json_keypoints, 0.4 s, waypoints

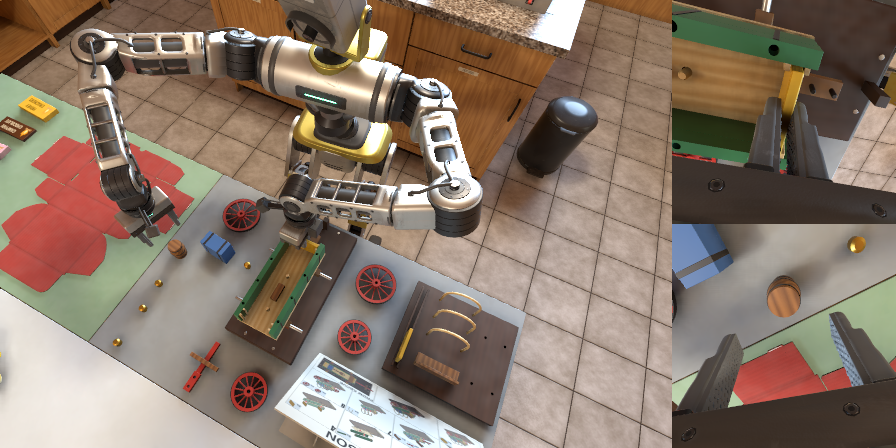R 439 -301 120, 0 0 -100, 92 -38 0, 70. L 347 44 140, 0 0 -100, -99 12 0, 7. Base. Camera 697 235 953, -45 -14 -88, -34 94 2
{"right": {"points": [439.0, -301.6, 239.5, 397.7, -284.4, 119.5, 480.5, -318.6, 119.6]}, "left": {"points": [347.5, 44.4, 259.8, 333.9, 45.8, 139.8, 360.5, 42.7, 139.7]}, "base": [0.0, 0.0, 0.000]}

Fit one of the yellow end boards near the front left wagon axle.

{"right": {"points": [439.3, -301.8, 239.0, 398.0, -284.6, 119.0, 480.8, -318.8, 119.0]}, "left": {"points": [347.6, 44.5, 259.8, 327.4, 46.5, 139.8, 367.0, 41.9, 139.7]}, "base": [-0.1, 0.0, 0.000]}
